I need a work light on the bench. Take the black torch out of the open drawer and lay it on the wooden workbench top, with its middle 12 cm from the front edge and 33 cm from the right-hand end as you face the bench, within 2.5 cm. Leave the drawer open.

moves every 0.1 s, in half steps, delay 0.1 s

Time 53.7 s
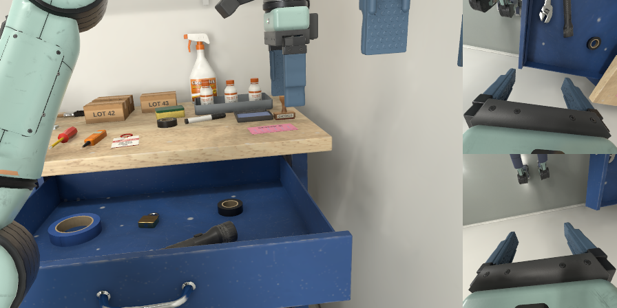C517 R525508308500600500493500600094e477488267 L519530404500600500492500600094e453486371

hold
L490508503501498497500
L475518508501496496500
L449538516503492489500
L424558526505488482500
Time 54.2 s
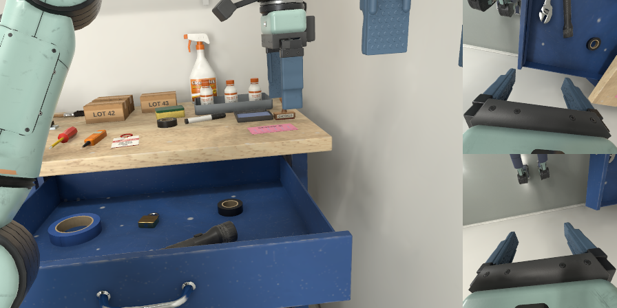C517 R525508308500600500493500600094e477488267 L518530405501600500491500600094e452486371

L403576533507484477500
L392586536508480472489
L388594538508480472500
L386598538508478472491
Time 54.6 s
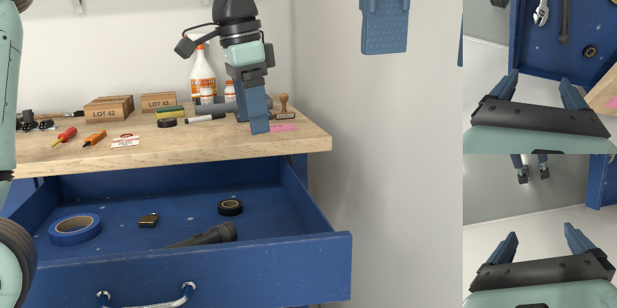C517 R525508308500600500493500600094e477488267 L504542410513599504483498598083e436481367

L390604537508480472500
L392608536508478472492
L398612535508480472500
L403618533508480472500
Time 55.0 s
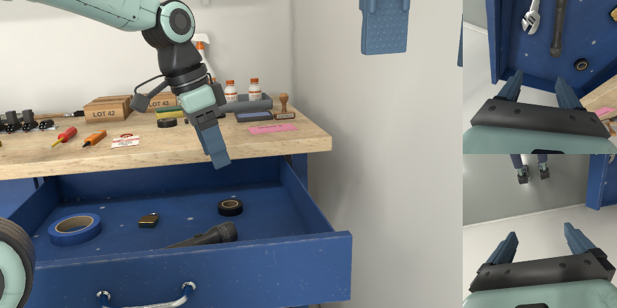C517 R525508308500600500493500600094e477488267 L489555415525596509473497596067e421479361

L415620529508480472500
L428618525508478472500
L445610519507480475500
L462598514506484479497
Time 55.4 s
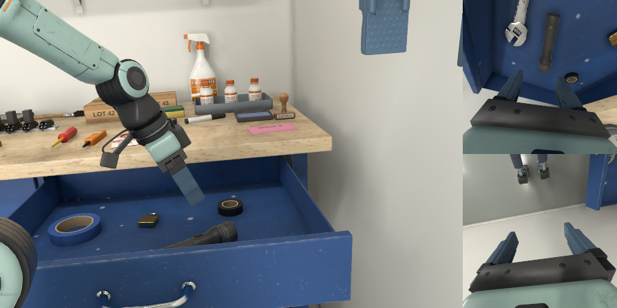C517 R525508308500600500493500600094e477488267 L475575420539591517462499592067e413481361

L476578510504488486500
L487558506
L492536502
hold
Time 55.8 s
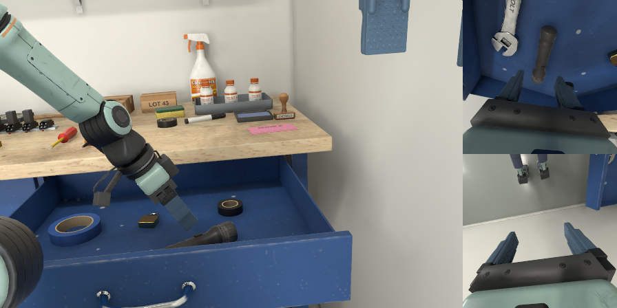C517 R525508309500600500493500600094e477488267 L471587422544587522456500590064e409484368

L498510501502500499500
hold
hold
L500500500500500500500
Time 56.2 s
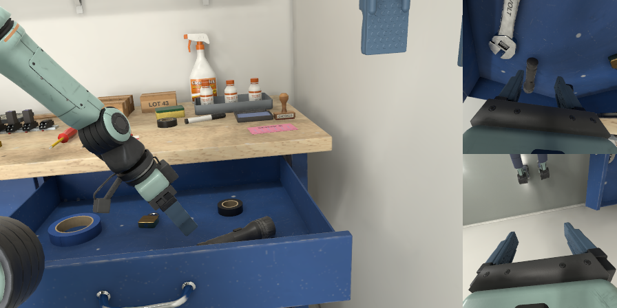C517 R525508308500600500493500600094e477488267 L470589422545587522456500590064e408485370

hold
L515498501
L535498506
L562500510500502500500
L584504513
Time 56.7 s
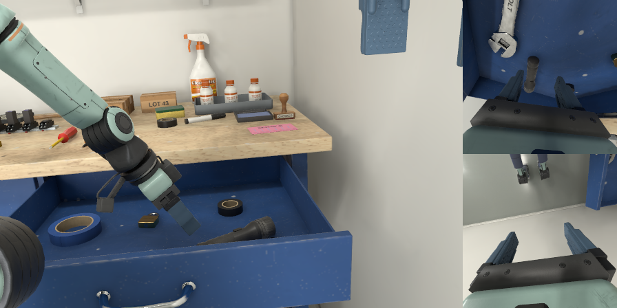C517 R525508308500600500493500600094e477488267 L473589422545587522456500590064e410485370

L593516515500504500500
L590532513
L573552511
L546568506500502500500
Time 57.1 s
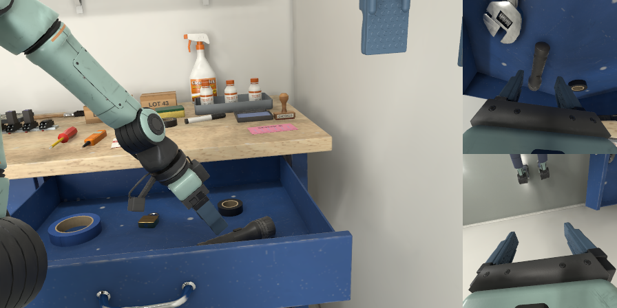C517 R525508308500600500493500600094e477488267 L486591424545587521457500590064e420485376

L522570503
L509562501
L502546499
hold
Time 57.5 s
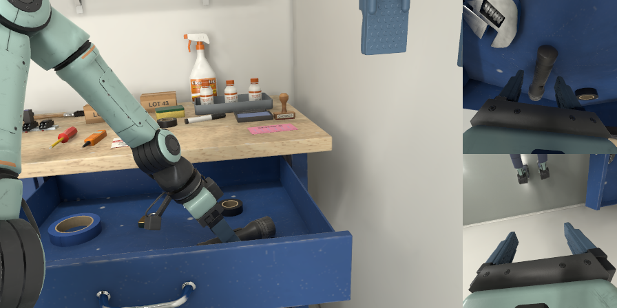C517 R525508309500600500493500600094e477488267 L490601425545587521458500591064e427490385

hold
hold
L499502498500500500460
L500502500500500500460
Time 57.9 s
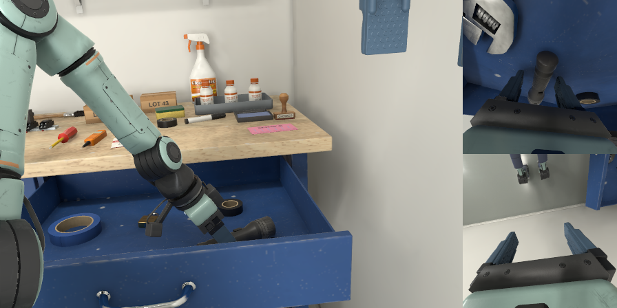C517 R525508308500600500493500600094e477488267 L490603425545587521458500591064e427492388

L500500500500500500460
L500500500500500500471
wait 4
L500482500
L500462500
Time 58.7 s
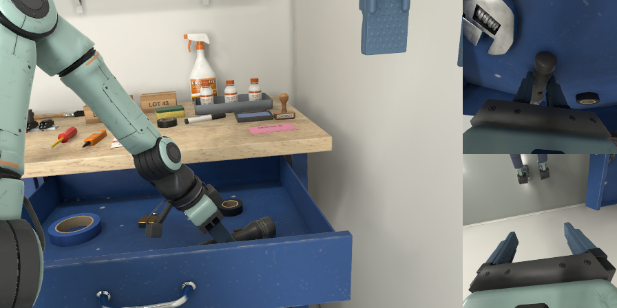C517 R525508308500600500493500600094e477488267 L490604425545587521458500591029e427492388

L500434500
L500416500
L500398500e466462433
L500382500499498498500
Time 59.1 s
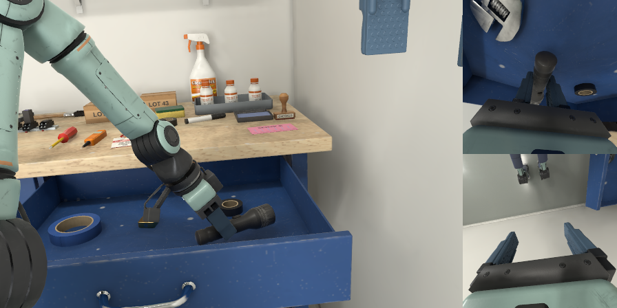C517 R525508308500600500493500600094e477488267 L490594425545587521457500590029e426488382

L499366504499496498500
L495356512502490499500
L493352525502484499500
L488356548502478499500
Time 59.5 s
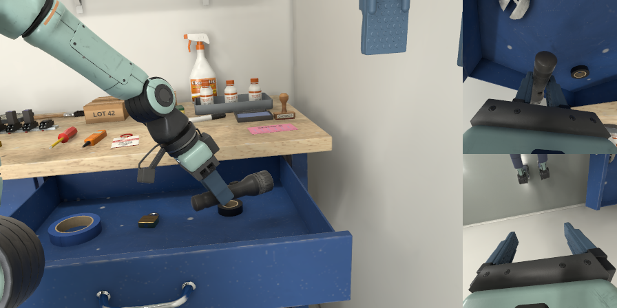C517 R525508309500600500493500600094e477488267 L490578425545587521456501590029e420483371

L483368573500474500500
L477390600500472500500
L471416620500472500500
L466446637502472499500
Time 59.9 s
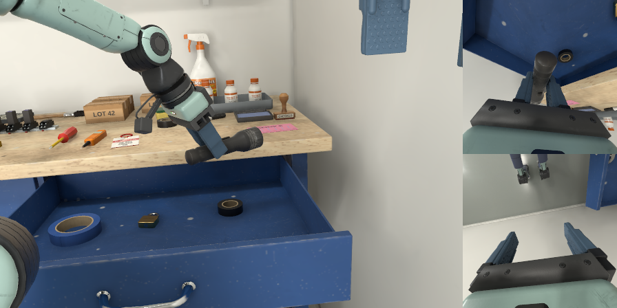C517 R525508308500600500493500600094e477488267 L487556436541587527444500583029e418481365

L463470648502472499500
L461488653500470500500
L461496653500470500500
L462496653502472499500e682556558
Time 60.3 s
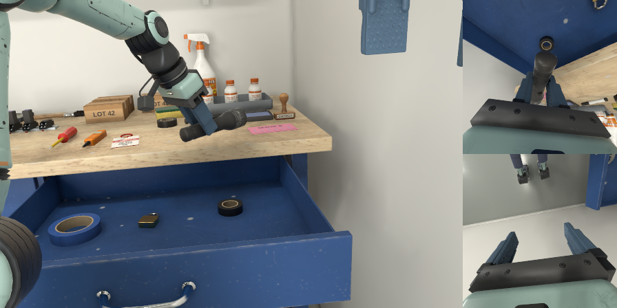C517 R525508308500600500493500600094e477488267 L482552458537587532432501573029e428482371

L466494651506472500500
L467498655506474500500
L466510656504472499500
L466524649503474497500
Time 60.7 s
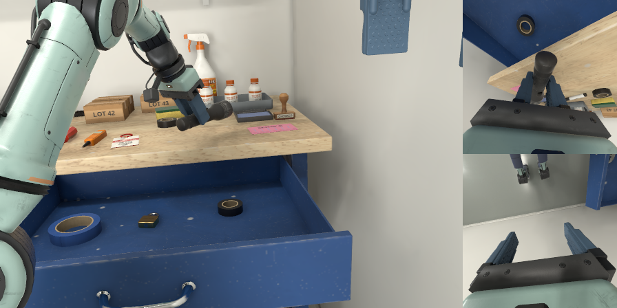C517 R525508308500600500493500600094e477488267 L476551480531587538422500563029e454492381

L465536635501474497500
L469550608501478497500
L475556581501484497500
L485554553
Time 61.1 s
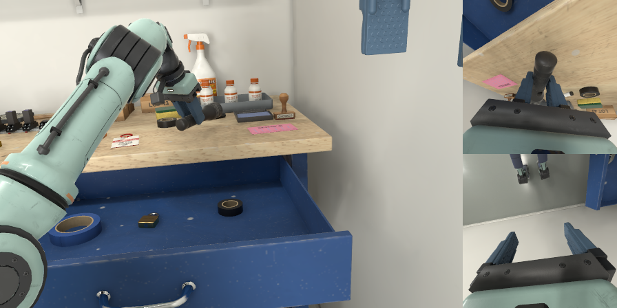C517 R525508309500600500493500600094e477488267 L471557500526587541415500553029e459511399

L493544530
L496526514502498499500
L499514504
hold
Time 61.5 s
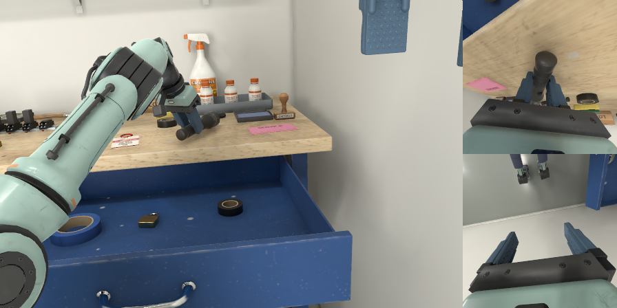C517 R525508309500600500493500600094e477488267 L470564505525587543414501550029e457519405

hold
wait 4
L500502500
L500504500
L500508500
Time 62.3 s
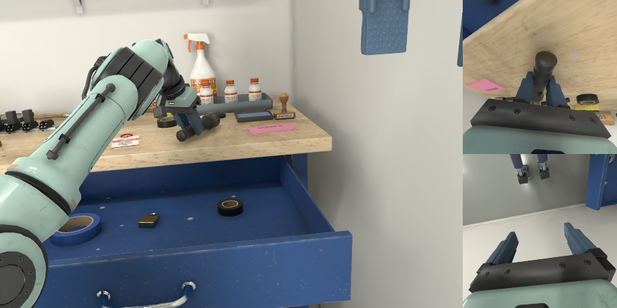C517 R525508309500600500493500600094e477488267 L470564505525587543413500550029e457519405

L500510500
L500510500
L500510500
L500512500
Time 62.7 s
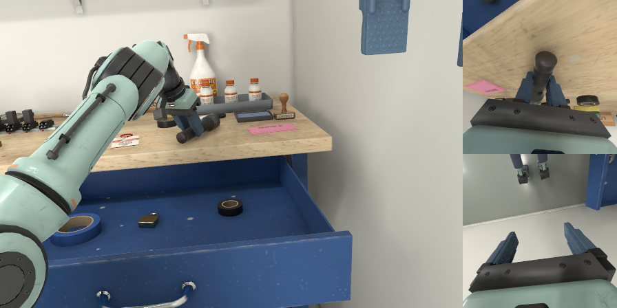C517 R525508308500600500493500600094e477488267 L470565505525587543413500550029e458519405

L500500500
hold
hold
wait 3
L500500500500500500517
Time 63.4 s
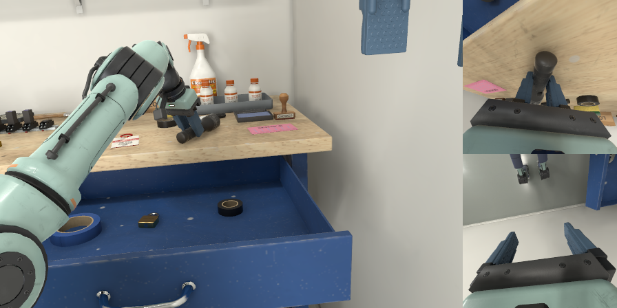C517 R525508308500600500493500600094e477488267 L470565505525587543413500550029e458519405

hold
hold
hold
L497496499500500500510
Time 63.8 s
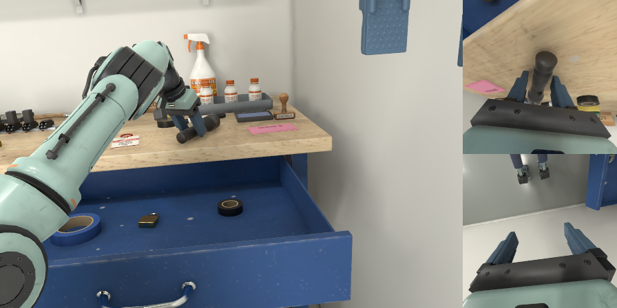C517 R525508308500600500493500600094e477488267 L470565505525587543413500550046e458519405

L496478493
L491454486500500500516
L485418473
L480392458500500500522
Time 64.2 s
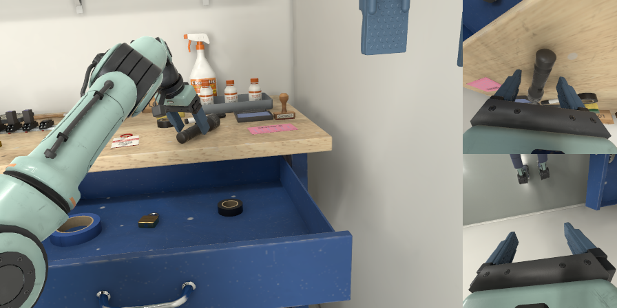C517 R525508309500600500493500600094e477488267 L469562504525587543413500550072e457518404

L479378442
L479380429
L483402428
L488428435
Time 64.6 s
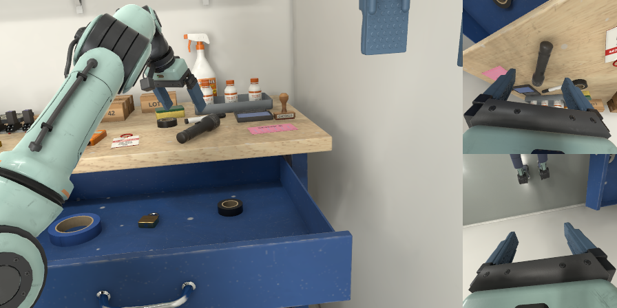C517 R525508308500600500493500600094e477488267 L466544496525586544413500550094e456507398

L492458456
hold
hold
hold
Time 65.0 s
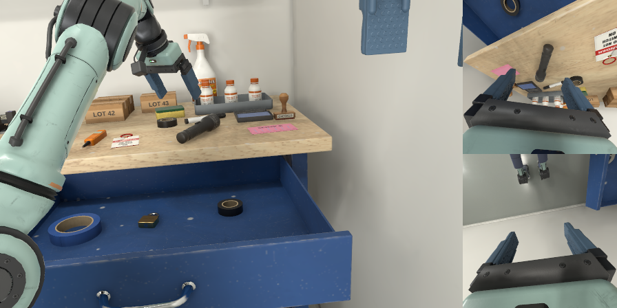C517 R525508308500600500493500600094e477488267 L465537489525586543413500550094e454499390

hold
hold
hold
hold
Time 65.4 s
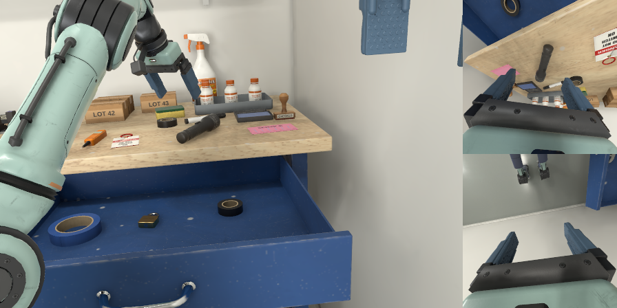C517 R525508308500600500493500600094e477488267 L465537489525587543413500550094e454499390

hold
hold
hold
hold
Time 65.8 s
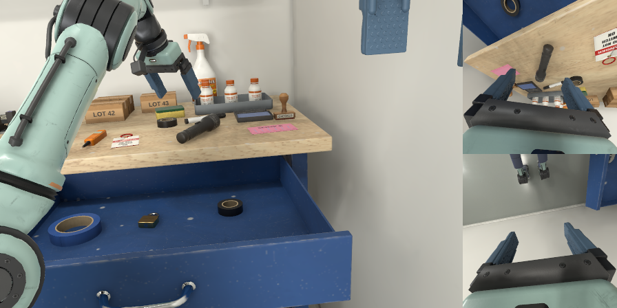C517 R525508308500600500493500600094e477488267 L465537489525587543413500550094e454499390

done
